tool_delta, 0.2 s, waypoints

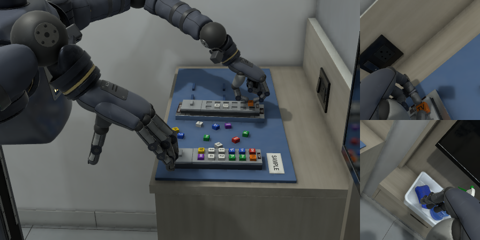R -86 382 611, 0 100 0, 100 0 0, 96, tips 15 -12 123, 21 106 124, 4 106 125, -13 107 122, -28 104 102. L 185 585 1205, 3 100 -1, -99 3 17, 4, tips 18 -33 106, 18 -59 108, 7 -45 62, -10 -42 56, -22 -41 51. Base. Camera 643, -1 47 89, 100 3 0

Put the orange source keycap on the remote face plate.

R500499500 L495495508501499495496t500494497i501507497m500500500r500500501l500500500 B500500500
